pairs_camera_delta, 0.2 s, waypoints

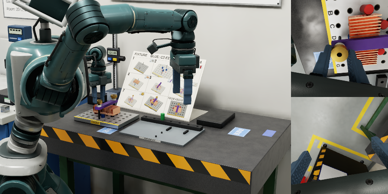R 103 -7 1270, 0 96 27, -18 -27 95, 110. L -207 13 1973, -1 96 27, 76 -17 63, 29. Base. Camera 659, 0 -96 -27

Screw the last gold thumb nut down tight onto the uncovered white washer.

R: position x=+0 y=+0 z=+0 | L: position x=+0 y=+1 z=+0 rotation rx=+0.0 ry=+5.6 rz=+1.3 grip=-28 | base forward=+0 left=+0 turn_left=+0.0
